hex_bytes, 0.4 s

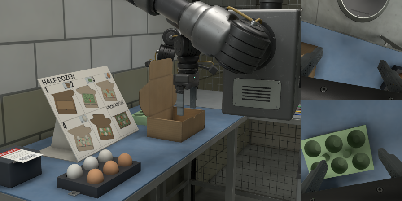R 22 356 1805, -24 97 10, 40 0 92, 100. L 121 295 1296, 0 100 0, -43 0 -90, 110. Base. Camera 1308, 0 20 98, 100 0 0

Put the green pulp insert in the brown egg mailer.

82163C8287FD817804174800800800800800800000800800800
